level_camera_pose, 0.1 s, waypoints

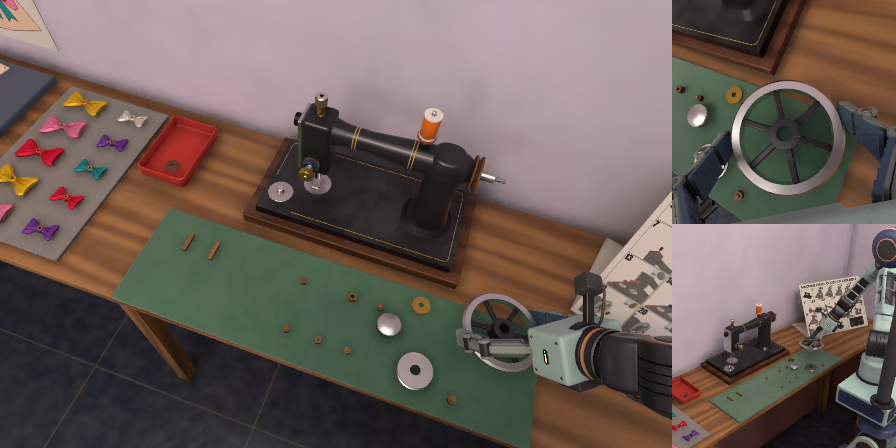R 298 686 263, -25 84 49, 95 11 30, 126. Base. Camera 750, 5 84 54, 100 -6 0
R574672316475584549595511530126 B500500500

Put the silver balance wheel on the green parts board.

R573682313480584550593501536116
